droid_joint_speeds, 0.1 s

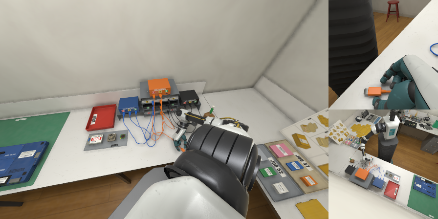R joints -19 51 85 100 -91 -66, 144 -373 16, -57 26 -78, 41 91 1, 18, tips 15 24 124, 15 70 125, 6 44 74, -10 41 66, -21 39 60. Torso joints 447. Base. Head -50 48. Camera 40 -66 748, 43 -51 -75, -77 -64 0

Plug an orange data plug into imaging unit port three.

[0.02, -0.02, -0.03, -0.02, -0.02, -0.01, 0.82, 0.000, 0.000, 0.000, 0.000, 0.000, 0.000, 0.000, 0.000, 0.000, 0.000, 0.000, 0.000, 0.000, 0.000, 0.000, 0.000, 0.000, 0.000, 0.00, 0.00, 0.00]
